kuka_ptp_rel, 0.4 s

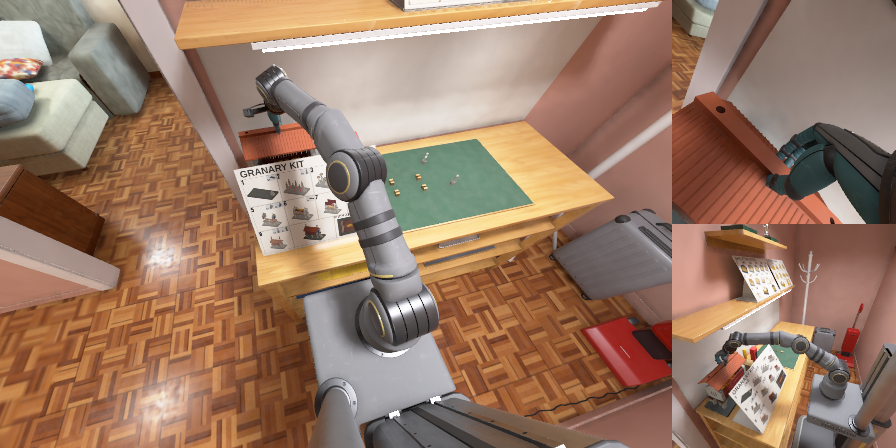R joints -4 51 27 44 -37 52 28, 686 157 265, 4 2 -100, 100 1 4, 17, tips 12 25 104, 18 54 105, 3 55 105. Torso joints 579. Base. Head -15 58. Camera 8 142 717, 51 -14 -85, -26 -97 0

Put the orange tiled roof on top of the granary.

PTP_REL {A1 -0.32, A2 1.16, A3 -0.12, A4 -0.89, A5 0.15, A6 0.24, A7 -0.17}
GRIP(1.9)
